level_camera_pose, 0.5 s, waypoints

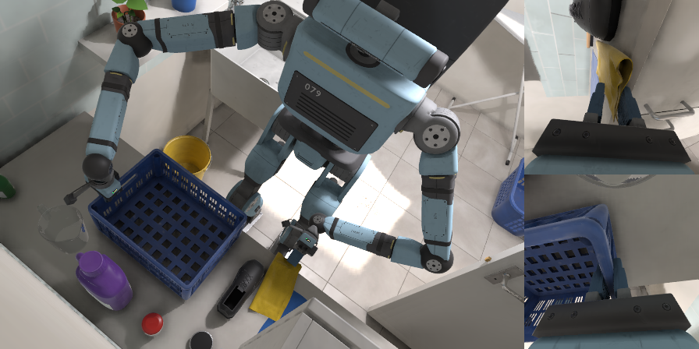R -272 1100 528, 0 100 0, -82 0 57, 10. L 364 1232 393, -56 26 -79, 15 97 21, 24. Camera 2107, 17 84 51, 98 -20 0
R432775382500600500418500557010 L591808348444526421515597521024

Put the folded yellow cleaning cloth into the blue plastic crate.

R432775382499600500418499557000 L591805348
